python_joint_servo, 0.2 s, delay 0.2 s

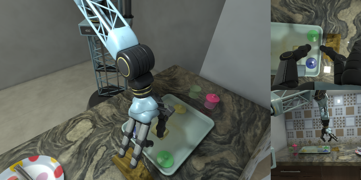R joints -4 64 38 68 142 -39 -94, 908 410 115, 26 28 -93, 74 -68 0, 27, tips 0 -28 175, 30 122 159, 0 23 177, -30 122 159. Torso joints 645. Camera 1193 360 572, -76 -6 -65, -8 100 1
arm.servo_j([-0.070, 1.108, 0.660, 1.186, 2.487, -0.673, -1.636])
arm.gripper.move(0.027)
arm.move_thumb(0.000, -0.028, 0.175)
arm.move_index(0.030, 0.122, 0.159)
arm.move_middle(0.000, 0.023, 0.177)
arm.move_ring(-0.030, 0.122, 0.159)
torso.move(0.645)

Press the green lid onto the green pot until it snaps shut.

arm.servo_j([-0.090, 1.190, 0.701, 1.084, 2.438, -0.740, -1.634])
arm.gripper.move(0.032)
arm.move_index(0.030, 0.125, 0.156)
arm.move_middle(0.000, 0.027, 0.178)
arm.move_ring(-0.030, 0.125, 0.156)
